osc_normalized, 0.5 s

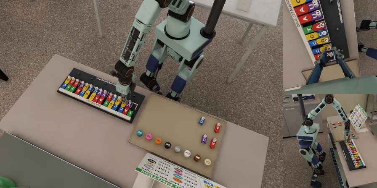R 480 48 76, 0 0 -100, -93 -35 0, 28. Base. Camera 857 513 1188, -36 -33 -87, -71 71 2

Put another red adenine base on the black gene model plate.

[-0.312, 0.559, 0.057, 0.003, 0.007, 0.006, 0.60, 0.000, 0.000, 0.000]
